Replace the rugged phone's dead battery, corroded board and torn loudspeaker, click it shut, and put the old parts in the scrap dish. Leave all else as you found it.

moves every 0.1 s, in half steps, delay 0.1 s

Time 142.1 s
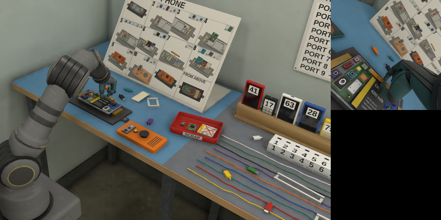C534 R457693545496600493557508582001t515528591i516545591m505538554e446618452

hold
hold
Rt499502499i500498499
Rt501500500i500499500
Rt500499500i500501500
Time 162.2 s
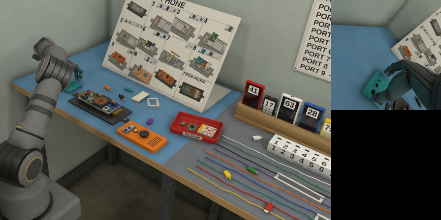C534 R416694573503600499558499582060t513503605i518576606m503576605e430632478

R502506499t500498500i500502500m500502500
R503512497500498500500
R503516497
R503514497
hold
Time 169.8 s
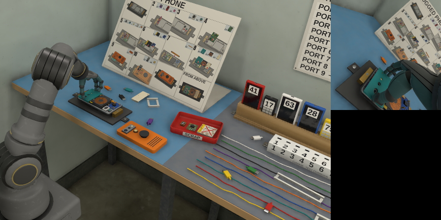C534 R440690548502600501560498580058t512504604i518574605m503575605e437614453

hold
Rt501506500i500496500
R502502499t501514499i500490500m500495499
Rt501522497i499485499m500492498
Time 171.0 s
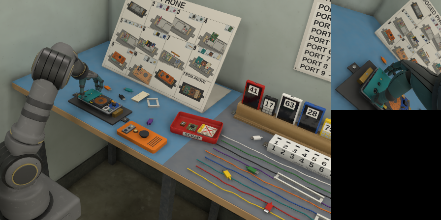C534 R440690548501600500560499580073t512497604i518583605m503582605e437614453

Rt501499500i500499500
Rt500501500
Rt500502500
hold
Rt500501500
R502492499
R502480499
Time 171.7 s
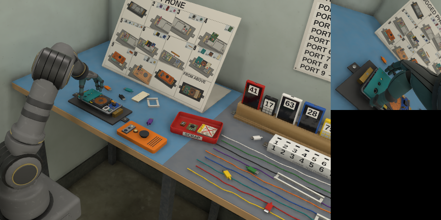C534 R440690548502600500560499580073t513497604i518582605m503582605e437614453

R508464501e504498489
R519452505
R540454511
R565466520
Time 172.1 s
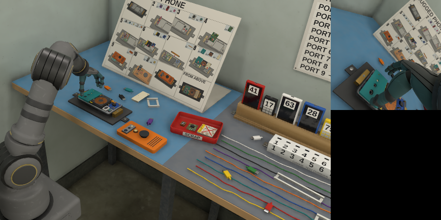C534 R442684548502600500560499580073t513497604i518582605m503582605e438614451

R592482528
R615492533499498498500
R628498537
R632500539
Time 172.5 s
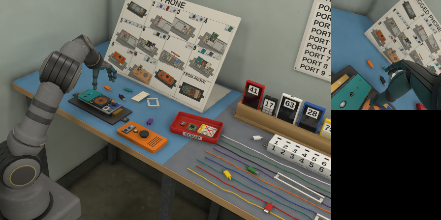C534 R458680553502600500560499580073t513497604i518582605m503582605e445619454

R628508537500498497500
R620520534
R600538527e542562533
R573558520
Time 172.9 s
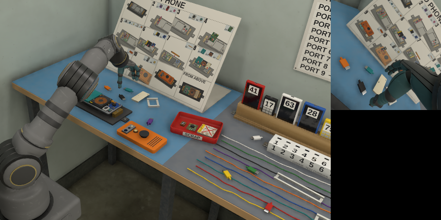C534 R479682560502600499559499581073t513497604i518582605m503582605e453629461

R547564513
R523558507
R510540502
hold
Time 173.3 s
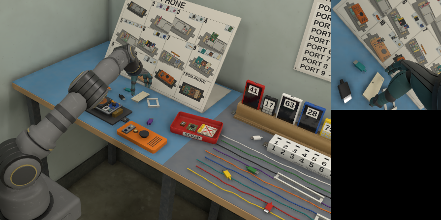C534 R487693562503600499559499581073t513497604i518582605m503582605e456635463

hold
hold
hold
R501508502500498500500t500504500i500496500m500498500
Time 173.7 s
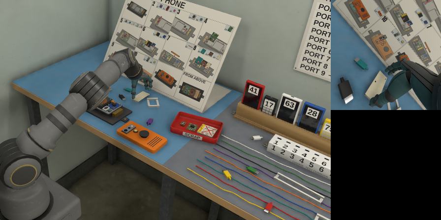C534 R487694562503600499559499581073t513497604i518582605m503582605e456635463

R501514502t500504501i500497501m500499500
R501518502499496498500t500511501i500493501m500497500
R500516500t500502500i500498500m500496500
R500510500t500507500i500496500m500498500
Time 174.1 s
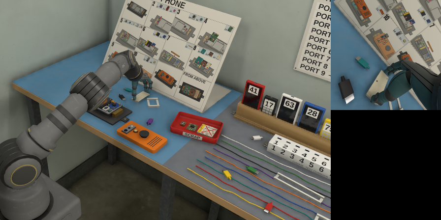C534 R487697562504600499557499582061t513504605i518576606m503579605e457636464

Rt500515500i500491500m500495500
Rt501517499i500489500m500494499
Rt501510500i500494500m500496500
Rt500508500i500495500m500498500
Rt500505500i500497500m500499500
Rt501510500i500494500m500498500
Rt501518499i500489500m500495500
R502506499t501522497i500487499m500494499
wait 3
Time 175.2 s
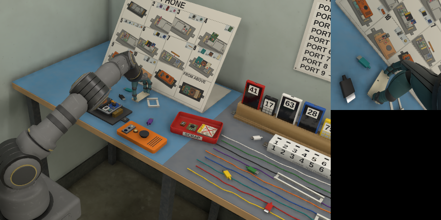C534 R487697562504600499557499582057t512506605i518574605m503577605e457636464

hold
R501504502
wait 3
R502504499
R502502499
R502496499
R502488499
R502482499
R500478500
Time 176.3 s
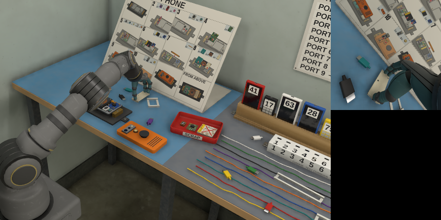C534 R487696562504600499557499582057t512506605i518574605m503577605e457636464

R500484500
hold
hold
hold
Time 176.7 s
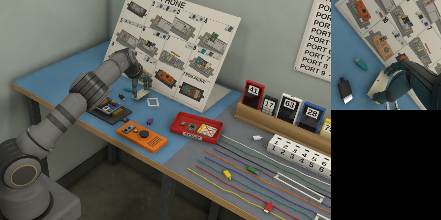C534 R487694562504600499557499582057t512506605i518574605m503577605e456635464

R500488497
R499474496
R494458489
R486448483
